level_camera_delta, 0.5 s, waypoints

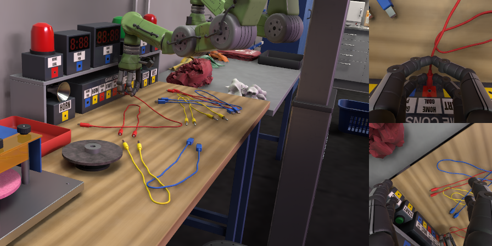R 68 273 1835, 0 100 0, 62 0 -78, 126, tips 18 -74 147, 18 74 147, -18 74 147, -18 -74 147. L -176 417 1535, -2 100 0, -34 0 -94, 0, tips 19 7 144, 18 -4 143, -18 -12 146, -18 11 146. Base. Camera 461, 3 32 95, 100 -9 0

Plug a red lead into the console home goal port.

R500500499500500500500i500500500 L490498504501500503500t500494497i500510495m500520491r500481491 B500500500
